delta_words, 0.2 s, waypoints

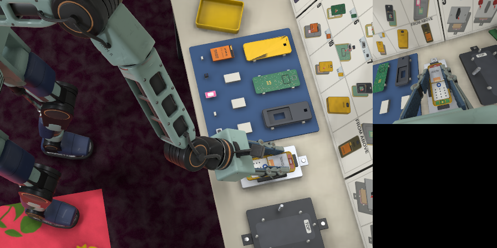R 151 1329 410, 69 71 14, 20 1 -98, 35. Camera 2194, -4 94 35, 100 4 0

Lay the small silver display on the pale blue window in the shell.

R right 1 up 1 near 1 tipaway 0 close 3
